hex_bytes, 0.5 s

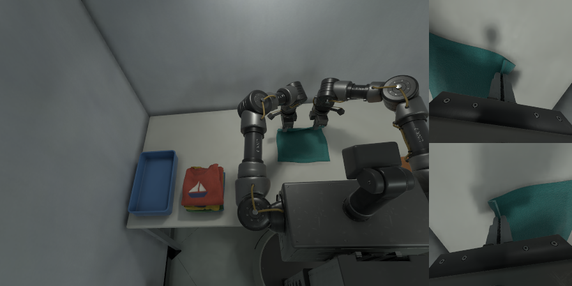R 380 1027 737, 0 100 0, -3 0 -100, 3. L 225 1027 741, -1 100 0, 3 0 100, 3. Base. Camera 1074, -12 83 55, 99 14 0

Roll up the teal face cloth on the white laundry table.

80466180185781081DF487FF9AB7F77AD7F1828F49800800800
